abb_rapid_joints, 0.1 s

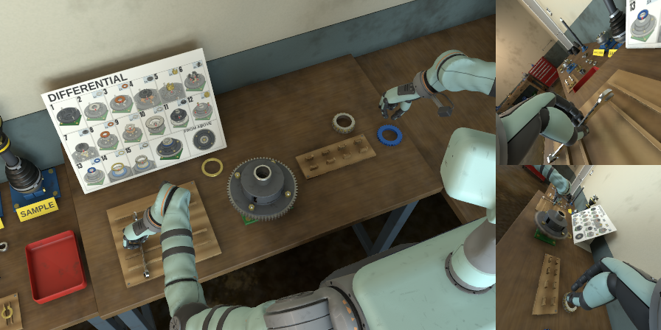R joints 53 73 -56 106 105 -55 0, 473 -229 203, 0 0 -100, 58 82 0, 0, tips 12 30 105, 13 48 106, 5 37 63. L joints 23 34 -14 79 38 -120 140, 464 461 33, 3 7 -100, 0 -100 -7, 1, tips 13 -34 103, 18 -47 104, 3 -49 104. Torso joints 328. Base. Camera -87 366 1180, 49 -18 -85, -37 -93 -1
T_ROB_R: MoveAbsJ [52.5,72.5,-55.5,106.3,104.9,-55.2,0.1], vmax, fine, tool0;
T_ROB_R: g_MoveTo 0.0;
T_ROB_R: Set_thumb [12.5,30.1,104.7];
T_ROB_R: Set_index [13.3,48.0,105.5];
T_ROB_R: Set_middle [4.9,37.0,62.6];
T_ROB_L: MoveAbsJ [22.7,34.1,-14.2,78.6,37.6,-119.9,139.8], vmax, fine, tool0;
T_ROB_L: g_MoveTo 1.5;
T_ROB_L: Set_thumb [13.1,-33.8,102.9];
T_ROB_L: Set_index [17.9,-46.6,103.7];
T_ROB_L: Set_middle [3.4,-49.1,104.3];
Set_torso [327.7];
Set_base [0.0,0.0,0.0];

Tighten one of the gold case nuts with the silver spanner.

T_ROB_R: Set_thumb [12.8,30.6,104.2];
T_ROB_R: Set_index [13.1,47.8,105.4];
T_ROB_R: Set_middle [4.9,36.9,63.1];
T_ROB_L: MoveAbsJ [22.7,34.2,-14.6,77.8,37.2,-118.7,139.6], vmax, fine, tool0;
T_ROB_L: g_MoveTo 0.0;
T_ROB_L: Set_thumb [13.5,-36.0,102.2];
T_ROB_L: Set_index [17.7,-45.5,103.2];
T_ROB_L: Set_middle [3.4,-48.6,103.9];
Set_base [0.0,0.1,0.0];
